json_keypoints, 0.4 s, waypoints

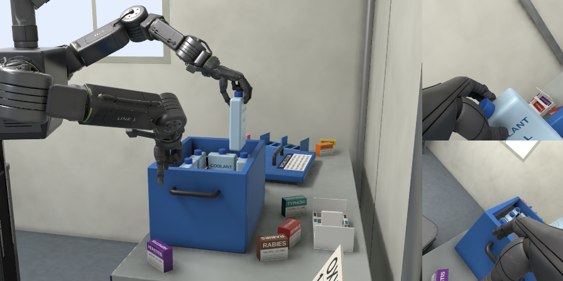R 419 -252 243, -6 9 -99, 6 99 9, 81, tips 12 -10 103, 20 89 104, 6 89 105, -8 33 55, -18 32 50. L 639 -21 380, 28 -8 -96, -91 30 -29, 30, tips 13 -16 104, 20 -59 105, 5 -59 105, -8 -36 47, -19 -36 42. Base. Camera 443 -1349 580, 8 97 -23, 100 -9 0
{"right": {"points": [426.3, -262.2, 362.1, 415.9, -301.5, 238.5, 422.1, -201.5, 247.1], "thumb": [12.3, -10.1, 103.3], "index": [19.5, 89.4, 104.2], "middle": [5.6, 89.5, 105.1], "ring": [-8.5, 33.4, 55.1], "little": [-18.0, 32.4, 49.7]}, "left": {"points": [605.4, -11.0, 495.0, 615.8, -13.3, 372.9, 661.4, -28.5, 387.4], "thumb": [12.6, -16.4, 104.4], "index": [20.4, -59.1, 105.1], "middle": [5.4, -59.3, 105.4], "ring": [-8.2, -36.0, 46.6], "little": [-18.6, -35.5, 42.4]}, "base": [0.0, 0.0, 0.000]}

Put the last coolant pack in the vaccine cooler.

{"right": {"points": [409.7, -260.2, 245.4, 429.7, -304.1, 124.6, 384.8, -214.1, 126.3], "thumb": [12.3, -10.2, 103.6], "index": [19.5, 89.5, 104.4], "middle": [5.6, 89.6, 105.0], "ring": [-8.5, 33.3, 55.1], "little": [-18.0, 32.4, 49.3]}, "left": {"points": [604.7, -10.8, 496.4, 621.9, -15.4, 376.4, 654.0, -26.1, 386.6], "thumb": [16.6, -43.4, 95.4], "index": [17.4, -46.1, 102.1], "middle": [4.8, -46.9, 101.2], "ring": [-8.3, -36.2, 46.4], "little": [-18.4, -35.5, 42.4]}}
